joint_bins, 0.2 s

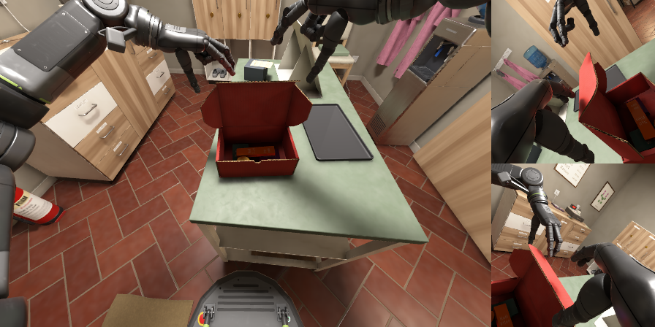R joints 116 50 -71 103 96 -54 16, 541 -97 319, 26 36 -89, 64 63 44, 90, tips 15 -6 124, 24 99 126, 6 99 125, -10 40 66, -21 39 59. L joints 108 36 -75 69 131 -65 -51, 610 88 244, 13 -39 -91, -14 90 -41, 91, tips 15 6 125, 24 -100 126, 6 -99 126, -10 -41 66, -21 -39 60. Torso joints 170. Base. Head 0 41. Camera 168 0 443, 62 0 -78, 1 -100 0

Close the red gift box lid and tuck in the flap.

114 122 138 101 160 120 67 240 128 128 128 128 128 128 128 128 128 128 128 128 128 128 128 128 128 128 128 128 128 128 240 128 128 128 128 128 128 128 128 128 128 128 128 128 128 128 128 128 128 128 128 128
